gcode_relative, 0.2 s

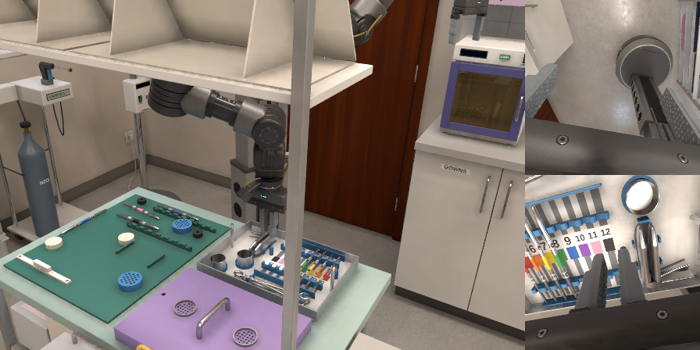R 463 -360 108, 0 1 -100, -91 -41 -1, 14. L 399 411 510, 0 0 -100, 0 -100 0, 110. Base. Camera 1314 -957 760, -75 50 -43, 55 83 1

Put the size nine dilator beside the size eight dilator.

T1 G91 G1 X-38.4 Y-29.7 Z-0.1 A-0.1 B0.2 C0.0 S17.6
